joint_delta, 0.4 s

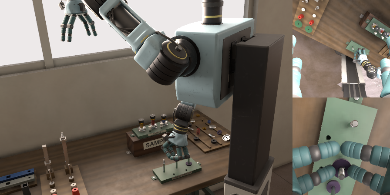R joints 43 33 -112 114 20 -54 121, 219 -14 65, 10 31 -94, 96 -27 1, 0, tips 19 -9 106, 19 7 105, -19 16 109, -19 -15 109. L joints 131 5 -128 43 -40 101 -62, 559 116 606, 0 0 -100, 0 -100 0, 112, tips 19 66 131, 19 -66 131, -19 -66 131, -19 66 131. Torso joints 832. Base. Camera -323 847 777, 57 -73 -37, -80 -59 -5

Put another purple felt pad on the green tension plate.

R466467489399475563502500t500500500i500500500m500492496r500508496 L500501500503500498501500 B500500500
